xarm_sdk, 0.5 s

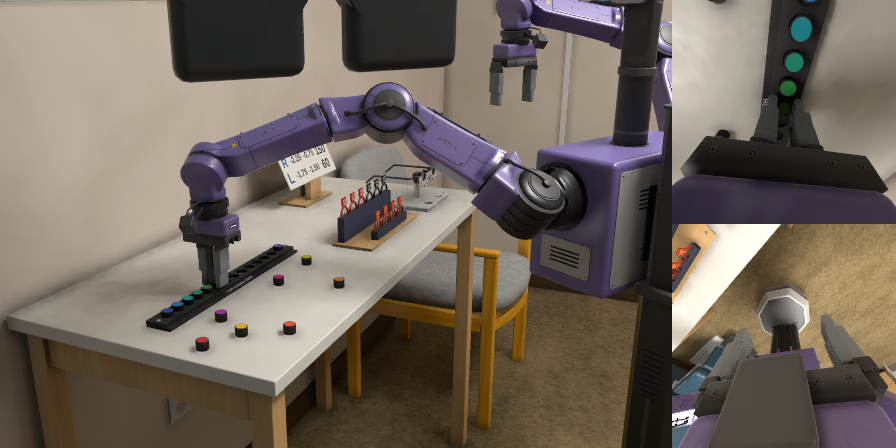R 416 -80 1094, 0 0 -100, 0 -100 0, 94. L 418 686 828, 0 0 -100, 86 50 0, 20. Base. Camera -726 1169 1309, 80 -53 -30, -56 -83 -2
right.set_servo_cartesian([416.1, -80.0, 1094.1, 180.0, 0.0, 0.0])
right.set_gripper_position(850)
left.set_servo_cartesian([418.0, 686.1, 828.4, 180.0, 0.1, 120.3])
left.set_gripper_position(178)
base.move(0.0, 0.0, 0.0)

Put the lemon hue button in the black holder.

right.set_servo_cartesian([416.0, -80.1, 1094.2, 180.0, 0.0, -0.1])
left.set_servo_cartesian([417.8, 685.5, 833.3, 180.1, 0.1, 120.3])
left.set_gripper_position(278)
